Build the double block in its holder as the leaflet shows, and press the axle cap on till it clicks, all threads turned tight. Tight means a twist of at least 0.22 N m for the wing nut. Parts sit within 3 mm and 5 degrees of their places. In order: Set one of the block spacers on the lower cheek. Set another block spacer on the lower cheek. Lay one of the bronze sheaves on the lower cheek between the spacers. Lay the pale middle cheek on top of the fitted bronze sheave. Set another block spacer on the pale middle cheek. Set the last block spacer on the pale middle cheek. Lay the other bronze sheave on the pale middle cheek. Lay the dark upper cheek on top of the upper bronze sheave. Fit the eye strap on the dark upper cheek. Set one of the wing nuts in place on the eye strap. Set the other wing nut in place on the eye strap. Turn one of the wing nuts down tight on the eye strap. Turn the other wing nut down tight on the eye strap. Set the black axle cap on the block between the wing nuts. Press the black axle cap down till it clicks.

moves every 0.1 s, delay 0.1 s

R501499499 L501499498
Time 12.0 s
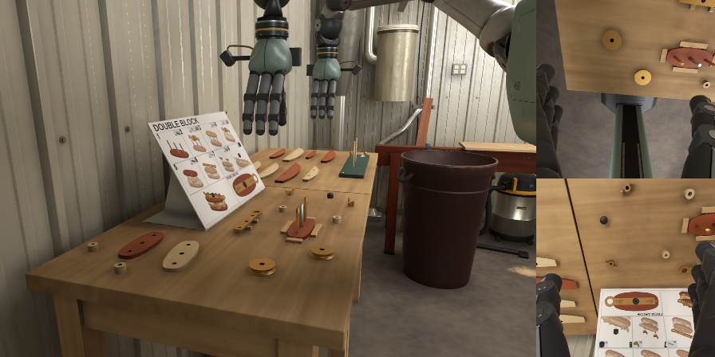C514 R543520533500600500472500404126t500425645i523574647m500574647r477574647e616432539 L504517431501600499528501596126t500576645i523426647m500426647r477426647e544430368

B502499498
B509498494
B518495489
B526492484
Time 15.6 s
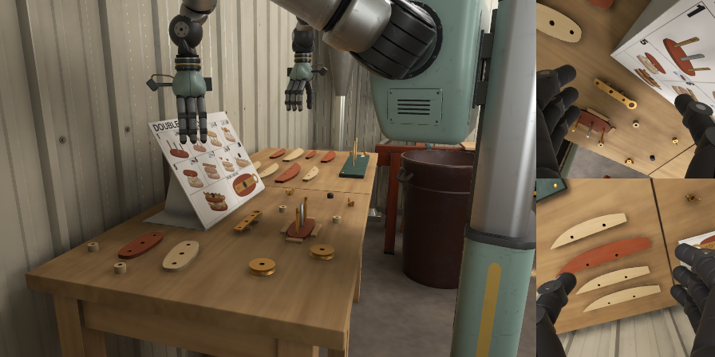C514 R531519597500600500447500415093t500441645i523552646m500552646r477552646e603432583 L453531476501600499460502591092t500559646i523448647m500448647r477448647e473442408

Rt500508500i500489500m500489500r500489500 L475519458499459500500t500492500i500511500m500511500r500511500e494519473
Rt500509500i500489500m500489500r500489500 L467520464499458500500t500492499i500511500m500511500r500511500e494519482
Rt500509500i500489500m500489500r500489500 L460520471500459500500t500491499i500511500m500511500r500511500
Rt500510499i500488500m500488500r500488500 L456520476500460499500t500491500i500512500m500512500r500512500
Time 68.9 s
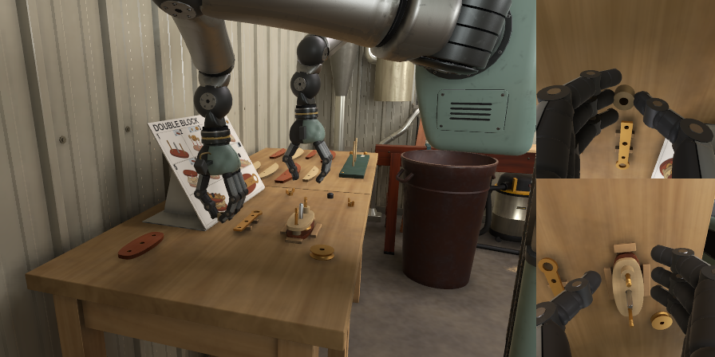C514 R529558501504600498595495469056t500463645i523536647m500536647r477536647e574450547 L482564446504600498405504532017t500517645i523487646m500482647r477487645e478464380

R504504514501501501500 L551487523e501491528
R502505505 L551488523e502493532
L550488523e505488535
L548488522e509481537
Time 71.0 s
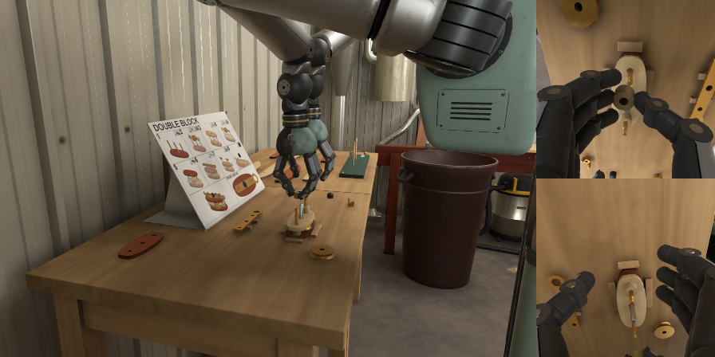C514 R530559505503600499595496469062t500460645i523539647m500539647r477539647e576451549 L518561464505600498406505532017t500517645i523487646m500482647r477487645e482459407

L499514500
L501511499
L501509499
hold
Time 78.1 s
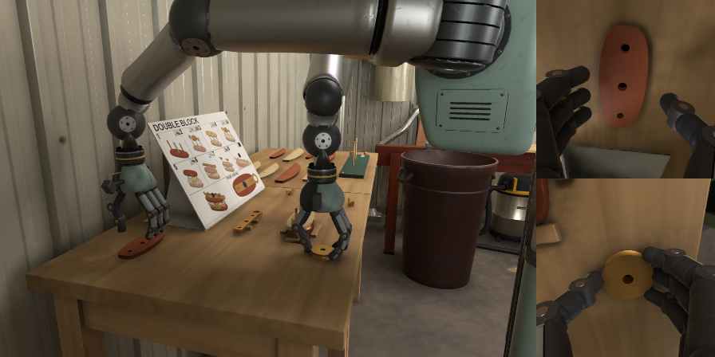C514 R530585440503600499595497469046t500470645i523524645m500533647r477525646e541472502 L429577451502600499405502530069t500544645i523458647m500457647r477457647e479476404

R501491501
R501482502
R499472507
R497463514
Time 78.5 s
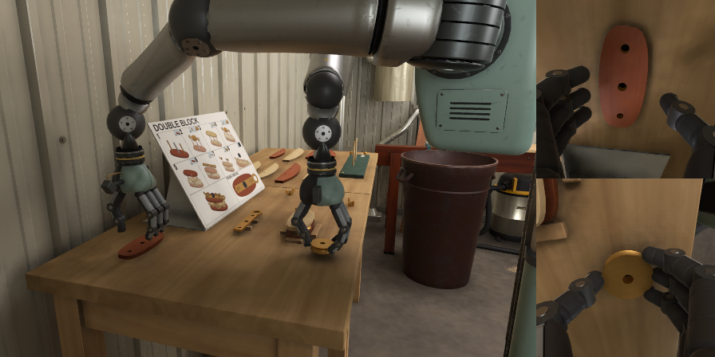C514 R530578441503600499595497469046t500470645i523524645m500533647r477525646e542467504 L429577451502600499405502530069t500544645i523458647m500457647r477457647e479476404

R494463526e513471524
R492467536
R489471541
R488475543
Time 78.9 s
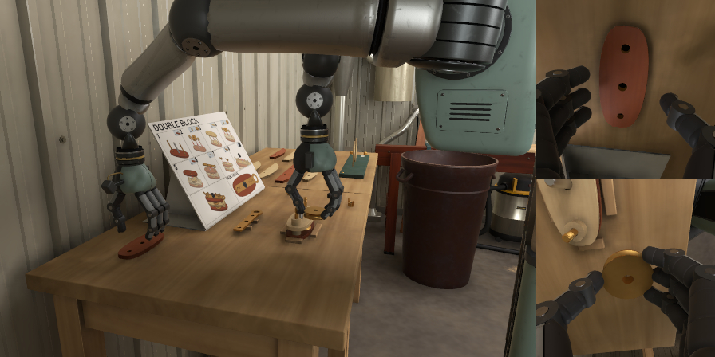C514 R526563456503600499595497469046t500470645i523524645m500533647r477525646e549456517 L429577451502600499405502530069t500544645i523458647m500457647r477457647e479476404

R490480540
R492484535
R494491526
R496497517
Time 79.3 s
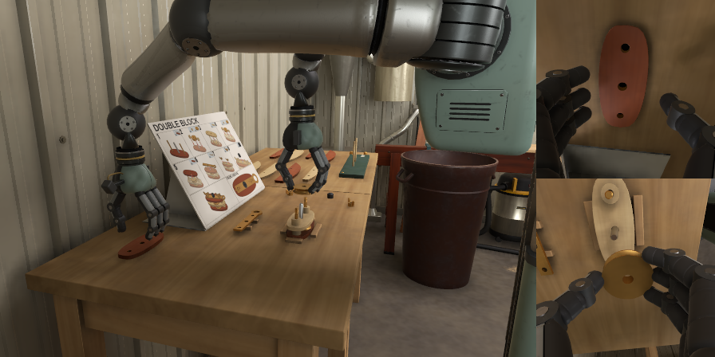C514 R521557471503600498595496469046t500470645i523524645m500533647r477525646e556451527 L429577451502600499405502530069t500544645i523458647m500457647r477457647e479476404

R499500508
hold
hold
hold
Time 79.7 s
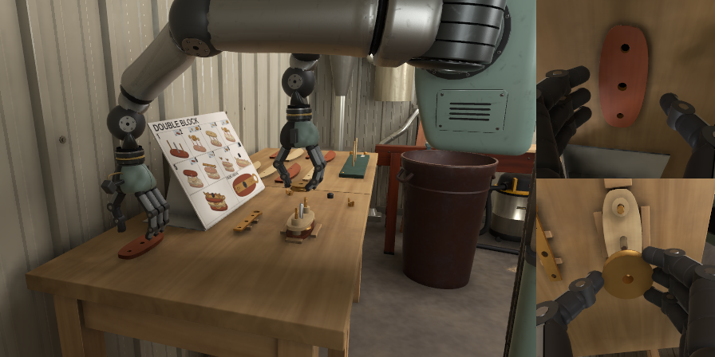C514 R521557473503600499595496469046t500470645i523524645m500533647r477525646e557451528 L429577451502600499405502530069t500544645i523458647m500457647r477457647e478476404

hold
R502506504 L504505501
R502513507 L506512501
R502515508 L505515501
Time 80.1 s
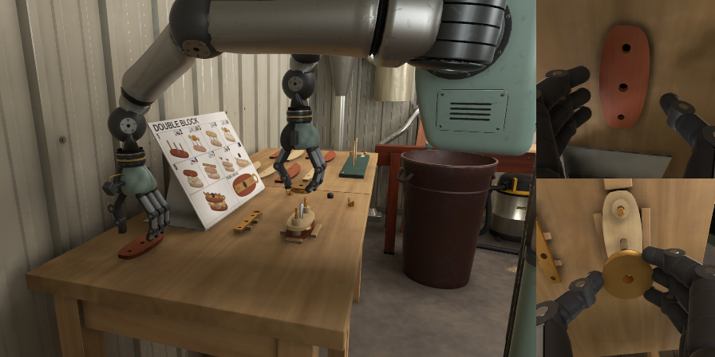C514 R521559474503600499595497469046t500470645i523524645m500533647r477525646e557452529 L429579451502600499405502530069t500544645i523458647m500457647r477457647e479477404

R502514507500500500500e498507501 L503514501
R502513504 L502507500
R502510501
R502508500 L502499499
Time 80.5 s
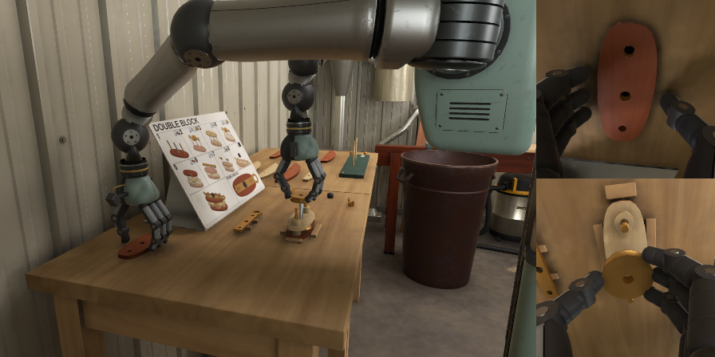C514 R521567476504600499595496469046t500470645i523524645m500533647r477525646e556456530 L430584451502600499405502530069t500544645i523458647m500457647r477457647e479480404

R501506500
R501503500
hold
hold
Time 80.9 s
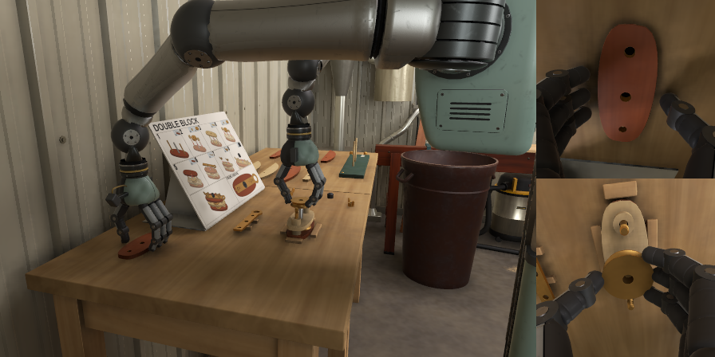C514 R521569476504600499595496469046t500470645i523524645m500533647r477525646e555458529 L430584451502600499405502530069t500544645i523458647m500457647r477457647e479480405

R502499500 L502501500t500498500i500502500m500502500r500502500
L502503499500501500500t500495500i500505500m500505500r500505500
L502502499t500491500i500509500m500509500r500509500
L502501499500500500500t500489500i500511500m500511500r500511500
R501499500 Lt500488500i500511500m500511500r500511500
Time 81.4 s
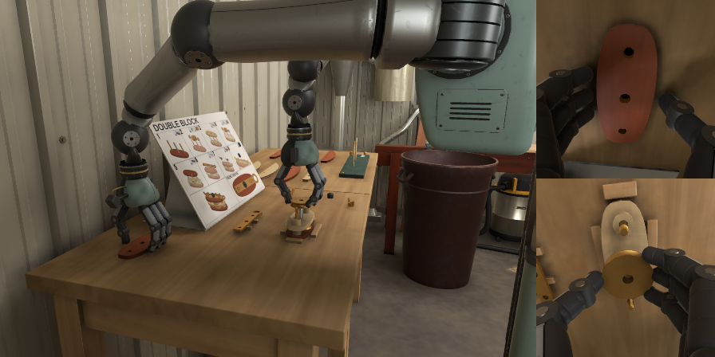C514 R521569476503600499595496469046t500470645i523524645m500533647r477525646e555458529 L430585451502600500405502531060t500541645i523464647m500463647r477463647e479481404

Lt500488500i500505500m500505500r500505500
Lt500498500i500500499m500501500r500499500
Lt500495499i500501499m500502499r500501499
Li500502499
hold
Lr500502500
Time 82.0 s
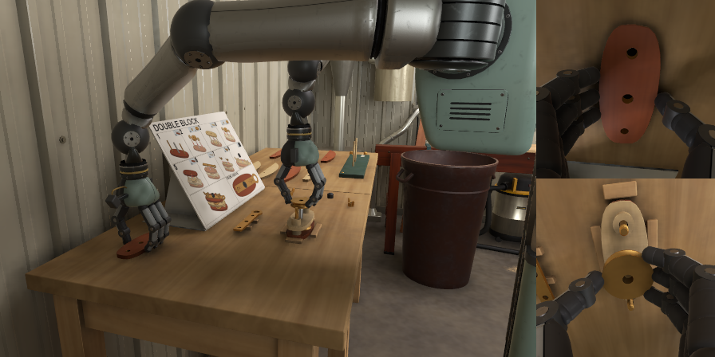C514 R521569476503600499595496469046t500470645i523524645m500533647r477525646e555458529 L430585451502600500405502530055t500539645i523467646m500467647r477467646e478481404

hold
R501500500
R501507500
R501515500
R501518501
R501515501
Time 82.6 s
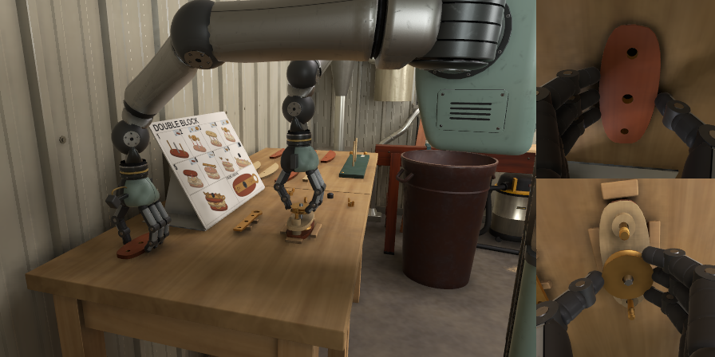C514 R521574476504600499595496469046t500470645i523524645m500533647r477525646e554462529 L430585451502600500405502530055t500539645i523467646m500467647r477467647e478481404

R501508500
hold
hold
hold
R501500500t500506499i500499500m500493499r500498500 L506491500
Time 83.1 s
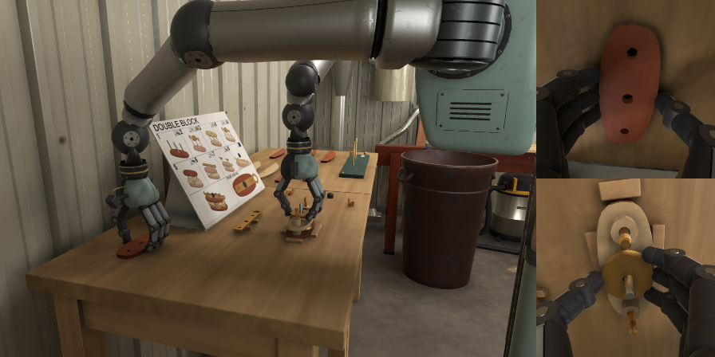C514 R521577476503600499595496469046t500470645i523524645m500533647r477525646e553463529 L430585451502600500405502530055t500539645i523467646m500467647r477467647e478481404

Rt500501500i500499500m500499500r500499500 L512481501
Rt500499500i500501500m500501500r500501500 L525475505
R502497500t500499500i500501500 L541475508
R502489500t500499500i500501500r500501500 L552480509
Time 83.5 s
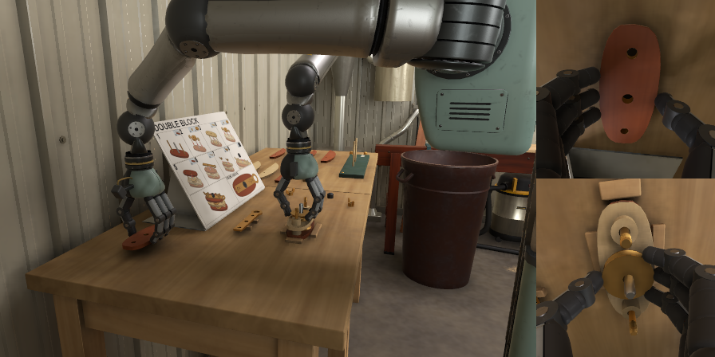C514 R521577476504600499595496469049t500469645i523525646m500535647r477526646e553463529 L437577453502600500405502530054t500539645i523467646m500467647r477467647e477473397

R502479501t500499500i500502500m500501500r500502500 L558485511
R503470505t500495500i500506500m500505500r500506500 L559488511500501499500
R504467512500502500500t500493500i500511501m500507500r500510501e513477508 L560488512
R507481530500506500500t500493500m500504500r500509501 L560487512
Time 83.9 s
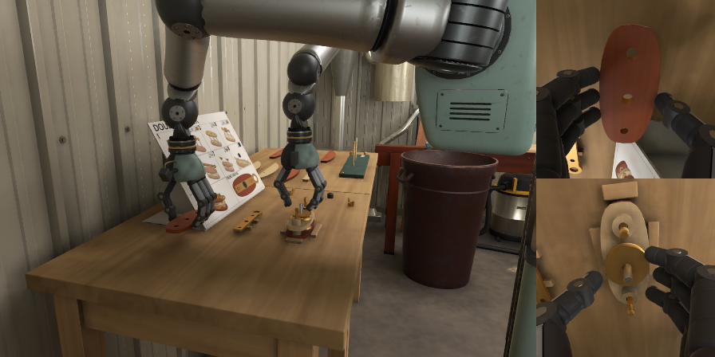C514 R522567477503600499595497468054t500466645i523529646m500537647r477530646e557455532 L462571457502600499405502531054t500539645i523467646m500466647r477467647e477470391

R511500548500509499500 L559488512e502492509
R513510557500510499500i500503500m500499500r500503500 L559488512e503489513
R513511558500511500500i500502500m500498500 L560488512e505484519
R511509557500511500500 L559488511500501499500e506486522
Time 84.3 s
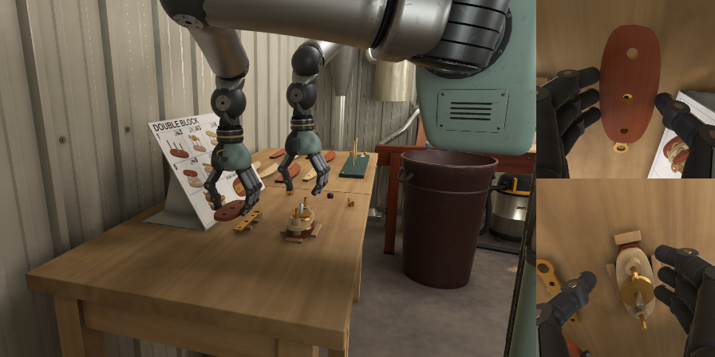C514 R526567498504600498590496456061t500461645i523537647m500540647r477537647e570456546 L488566462502600499405502531054t500539645i523467646m500466647r477467647e479464396

R507508556500510500500 L559488510
R499507557500511500500 L559488510
R492506556500511500500 L558489511e511488533
R488506556501511500500e511515512 L555491510e516482536
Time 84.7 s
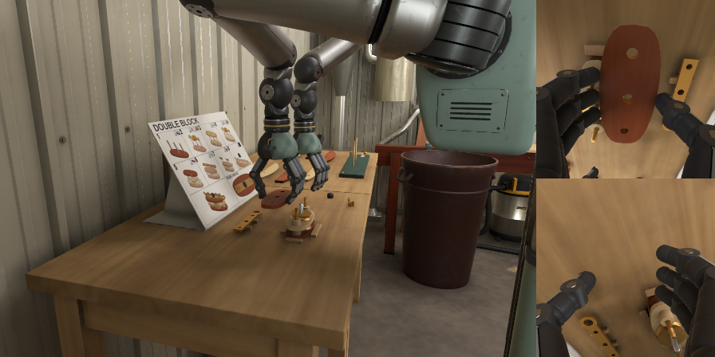C514 R527570523504600497581495441060t500461645i523538647m500538647r477538647e582459556 L514561467502600499405502532054t500539645i523467646m500466647r477467647e482460409

R485505555501510500500 L549492509e515488533
R486506551500510500500 L537497506e510498524
R486506545501509501500e498515502 L524502503
R490510531501506500500e497519502 L511503500
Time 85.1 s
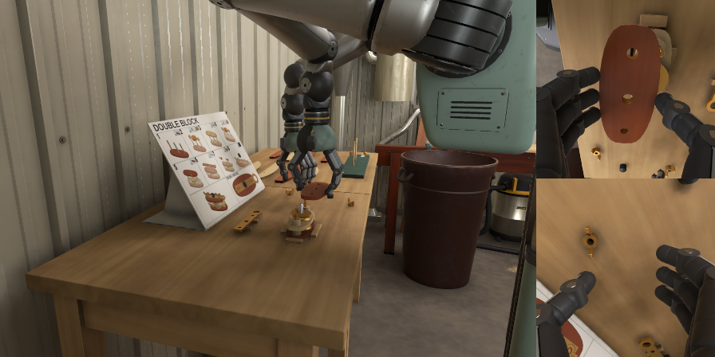C514 R521573548503600496571495430060t500460645i523538647m500538647r477538647e583466559 L532559470502600499405502532054t500539645i523467646m500466647r477467647e488457421

R494511517501503500500e495517500
R498506506e496509499
R500501500501501500500e497504499
Re498501499 L501499498500501500500
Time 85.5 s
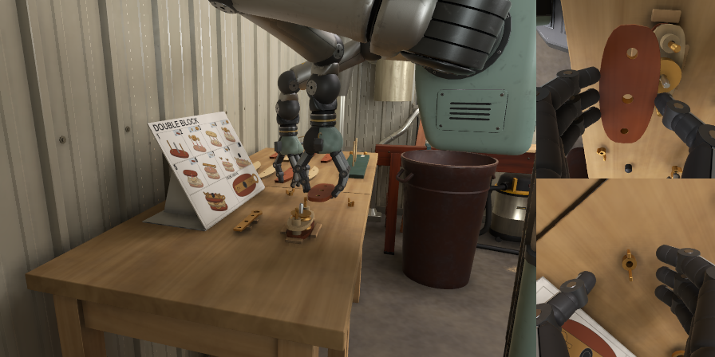C514 R518577555503600497568495426060t500460645i523538647m500538647r477538647e582470559 L534560471502600499405503532054t500539645i523467646m500466647r477467647e488457421

L501499499
hold
R500499499 L500499499
hold
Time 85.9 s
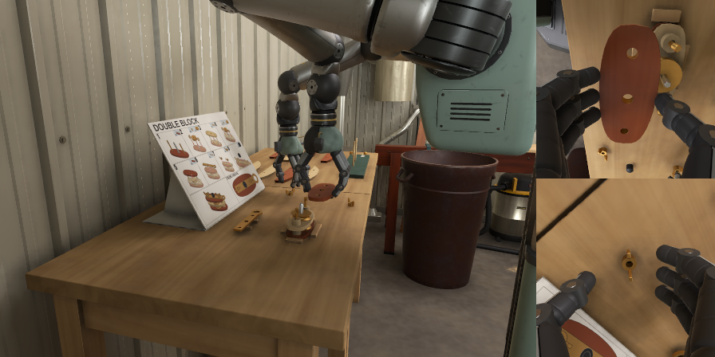C514 R518577555503600497567495426060t500460645i523538647m500538647r477538647e582470559 L534560471502600499406503533054t500539645i523467646m500466647r477467647e488457421

R501499498 L500500498
R500499497 L499500497
hold
hold
hold
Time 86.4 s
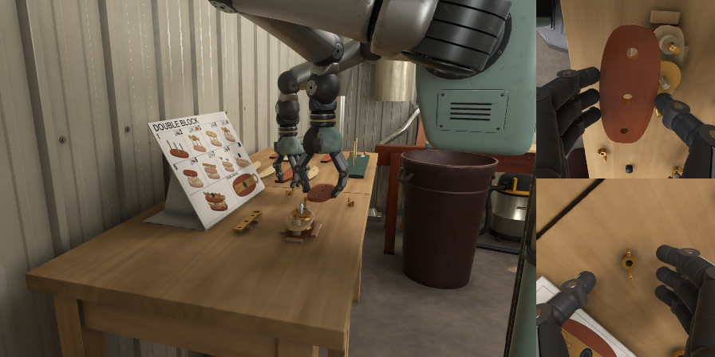C514 R518577554503600497567496426060t500460645i523538647m500538647r477538647e582470559 L533560470502600499406503533054t500539645i523467646m500466647r477467647e488458421

Rt500502500i500498500m500497500r500497500 L493501502
R501500499t500506500i500494500m500494500r500494500 L484504505501500501500
Rt500509500i500491500m500491500r500491500 L477506507
Rt500511500i500489500m500489500r500489500 L474507507
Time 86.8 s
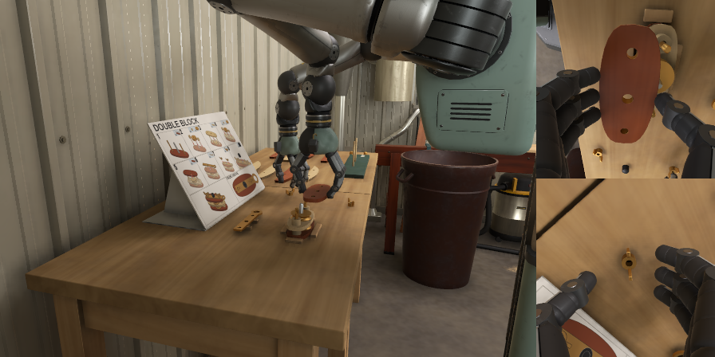C514 R518577554503600497567496426054t500463645i523534647m500535647r477534647e582470559 L529561472502600500406502533054t500539645i523467646m500466647r477467647e487459419

Rt500512500i500489500m500489500r500489500 L482508505
Rt500504499i500498499m500497499r500498499 L492509502
Rt500501500i500499500m500499500r500499500 L498506500501500501500
Rt500502500i500498500m500497500r500497500
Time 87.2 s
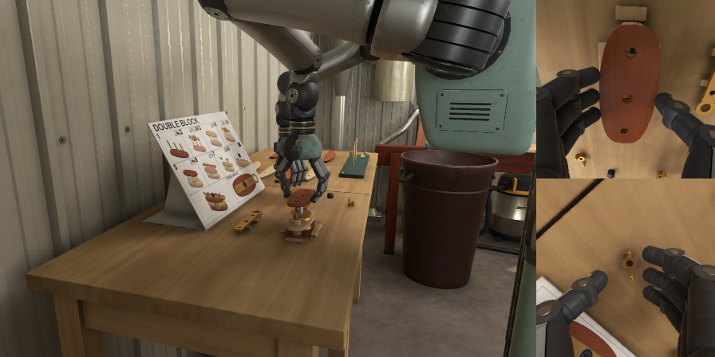C514 R518578554503600497567496426035t500473645i523525646m500525647r477525646e582470559 L522565474502600500406502533054t500539645i523467646m500466647r477467647e486461418

Rt500502500i500499500m500499500r500499500
Rt500507498i500497499m500496499r500497499
Rt500502500i500498500m500498500r500498500
Rt500502500i500499500m500498500
Rt500506499i500497500m500496499r500496500 L501498499
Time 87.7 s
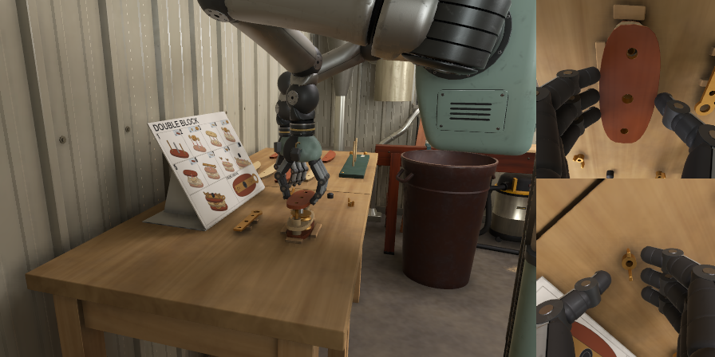C514 R518577554503600497567496426028t500477644i523523646m500522647r477522646e582470559 L522565474501600500406501533054t500539645i523467646m500466647r477467647e486461418

Rt500499500i500501500m500499500r500500501
Rt500499501i500500501m500501500r500501500
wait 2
L501501499500499500500
L501503499
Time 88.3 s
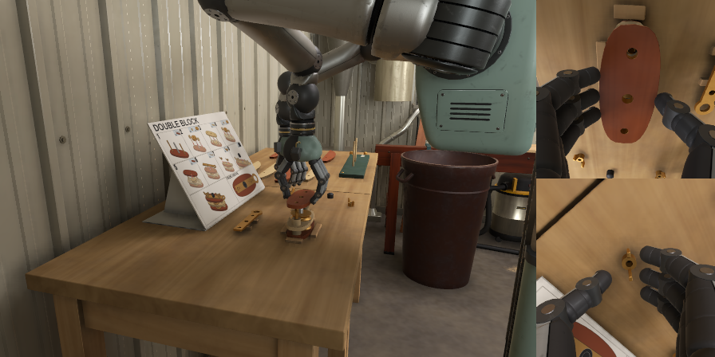C514 R518577554503600497567496426028t500477645i523522647m500522646r477522646e582470559 L522565475501600500405501533054t500539645i523467646m500466647r477467647e486461418

L501503499
L501503499
L501504499
L501504499
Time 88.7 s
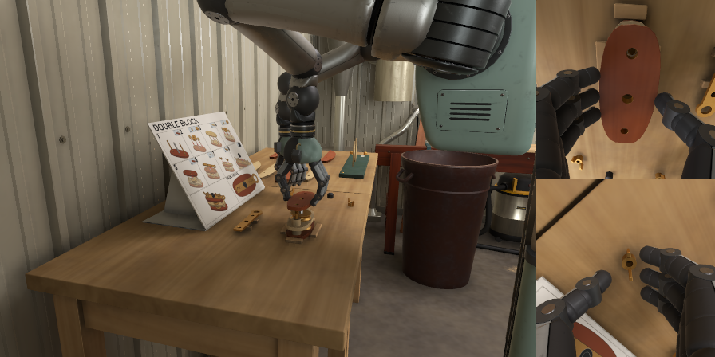C514 R518577554503600497567496426028t500477645i523522647m500522646r477522646e582470559 L522567475501600500405501532054t500539645i523467646m500466647r477467647e486463419

hold
hold
hold
L500504499
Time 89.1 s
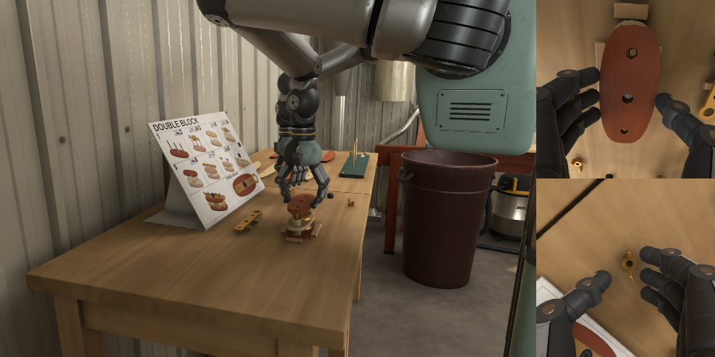C514 R518577554503600497567496426028t500477645i523522647m500522646r477522646e582470559 L522568475501600500405501532054t500539645i523467646m500466647r477467647e486463419

L500509499
L501511498
L501509498
L500504499
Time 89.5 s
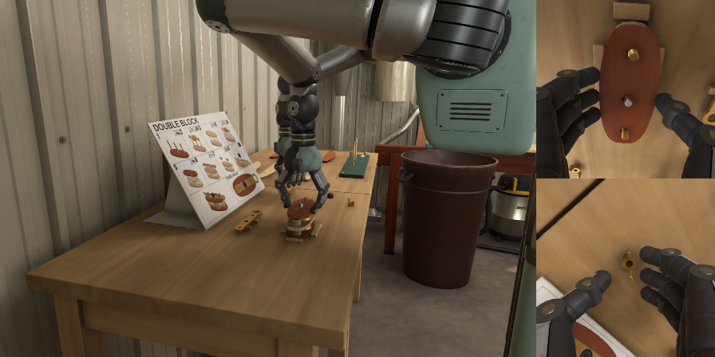C514 R518578554503600497567496426028t500477645i523522647m500522646r477522646e582470559 L522572475501600500405501532054t500539645i523467646m500466647r477467647e485466420

hold
hold
L501500499t500496500m500502500
Lt500499500i500501500m500501500r500501500
Lt500501500i500499500m500499500r500499500
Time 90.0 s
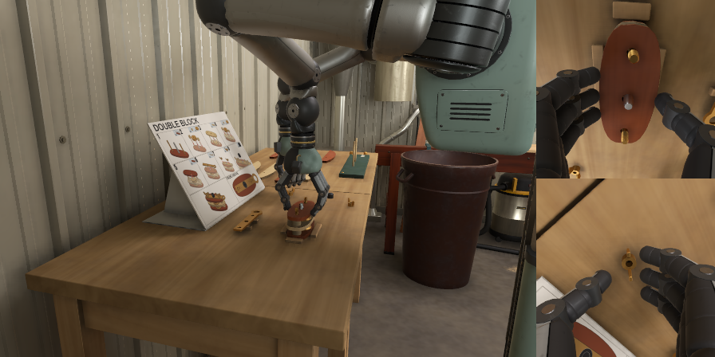C514 R518577554503600497567496426028t500477645i523522647m500522646r477522646e582470559 L522573475501600500405501532055t500539645i523467646m500466647r477467647e485467420

L500497499e501496501
L500489498t500501500i500499500m500499500r500499500
L500480499t500501500i500498500m500498500r500498500
L496471500t500504500i500493500m500494500r500493500
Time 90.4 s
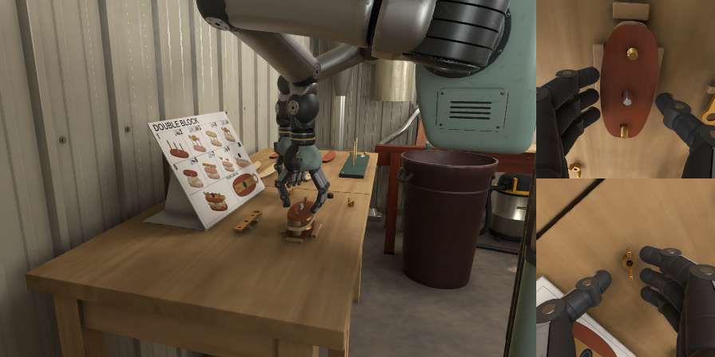C514 R518577554503600497567496426028t500477645i523522647m500522646r477522646e582470559 L522568475501600500405501532057t500540645i523466646m500465647r477466647e486463419

L490467501t500504500i500492500m500493500r500492500
L474480505499500499500t500503500
L457497509t500501500
L448510512e497505496
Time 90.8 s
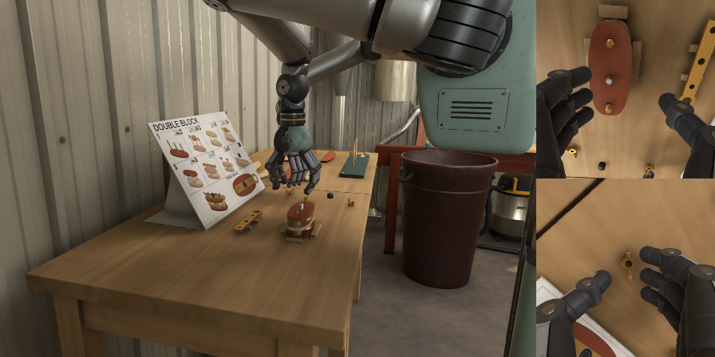C514 R518577554503600497567496426028t500477645i523522647m500522646r477522646e582470559 L511560477502600499405502532067t500543645i523459646m500459647r477459647e485458415

L449516512500500499500e499509503
L457523509
L468529506500500500500
L482527503
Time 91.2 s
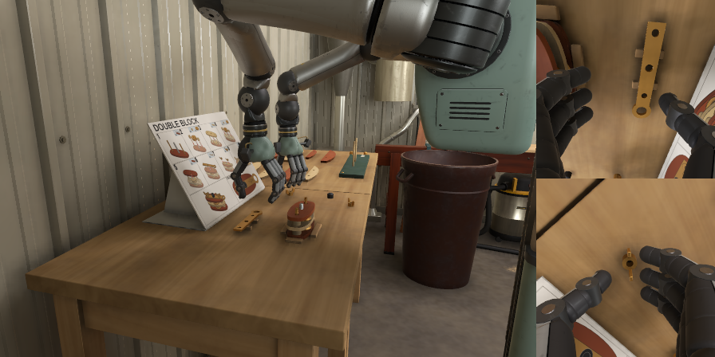C514 R518578554503600497567496426028t500477645i523522647m500522646r477522646e582470559 L492570482504600499405504532067t500543645i523459646m500459647r477459647e484464417

L494520501
L499510499
hold
L501500499
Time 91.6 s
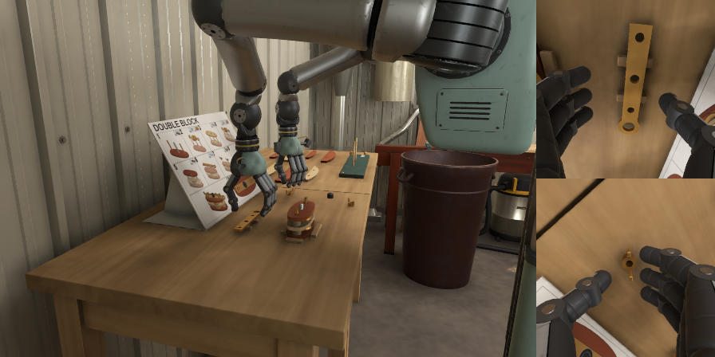C514 R518577554503600497567496426028t500477645i523522647m500522646r477522646e582470559 L490576483503600499405504532067t500543645i523459646m500459647r477459647e484468418

hold
hold
hold
L502506499t500497500i500504500m500504500r500504500
L503514498500501500500t500495500i500505500m500505500r500505500
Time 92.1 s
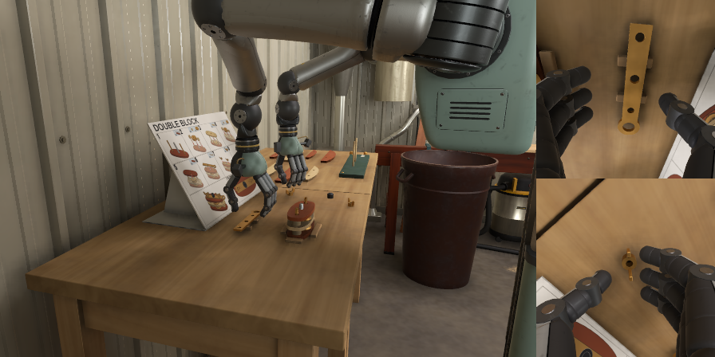C514 R518577554503600497567496426028t500477645i523522647m500522646r477522646e582470559 L490576483503600499405503532067t500543645i523459646m500459647r477459647e484469418

L502517498i500505500m500505500r500505500
L501514499t500495500i500505500m500505500r500505500
L501508499t500498500i500501500m500501500r500501500
L501502499t500495499i500502500m500502500r500502500
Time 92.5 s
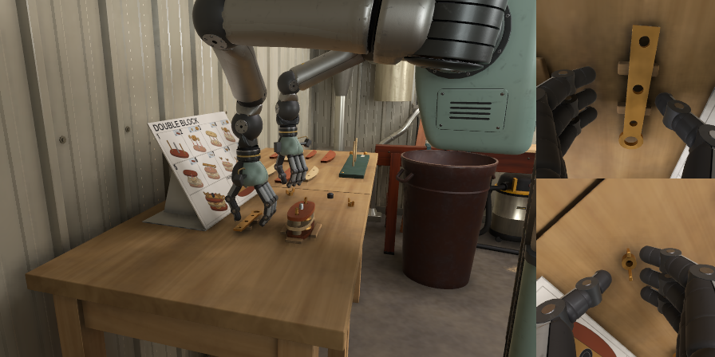C514 R518578554503600497567496426028t500477645i523522647m500522646r477522646e582470559 L491583483504600499406504533056t500538645i523464646m500464647r477464647e484473420

Lt500498500
Lt500497500i500502500m500502500r500502500
Lt500499500
Lt500496500i500504500m500505500r500505500
L500500499t500493500i500507500m500508500r500508500
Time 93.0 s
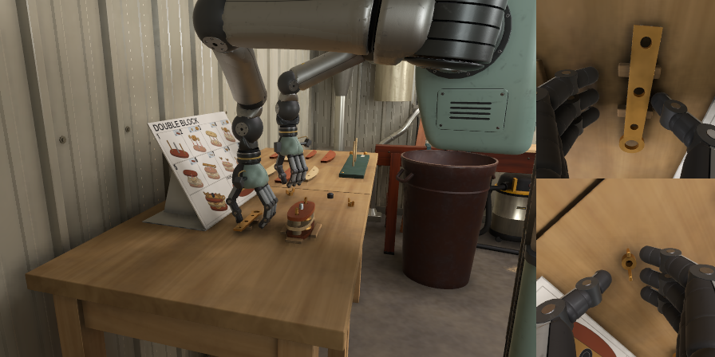C514 R518577554503600497567496426028t500477645i523522647m500522646r477522646e582470559 L491584483503600499406504533051t500535645i523466646m500466647r477466647e484473420

Lt500490500i500510500m500510500r500510500
Lt500488500i500512500m500511500r500511500
Lt500501500i500512500m500511500r500511500
Li500511500m500511500r500511500
